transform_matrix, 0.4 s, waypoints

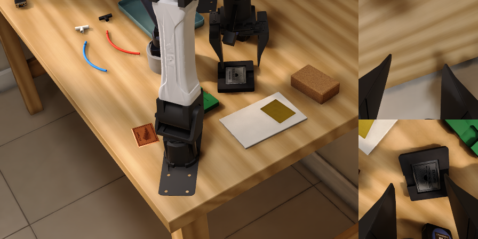R 169 -77 57, 1 -7 -100, -100 -6 -1, 73. L 300 242 152, -3 -4 -100, -1 100 -4, 75. Camera 235 -1093 856, -15 72 -68, 99 11 -11
right matrix: 0.063 -0.998 0.012 0.169 -0.996 -0.064 -0.066 -0.077 0.066 -0.008 -0.998 0.057; gripper: 0.073
left matrix: -0.999 -0.008 -0.033 0.300 -0.007 0.999 -0.038 0.242 0.033 -0.038 -0.999 0.152; gripper: 0.075

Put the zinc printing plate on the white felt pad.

right matrix: 0.063 -0.998 0.017 0.167 -0.997 -0.064 -0.049 -0.071 0.050 -0.014 -0.999 0.050; gripper: 0.066
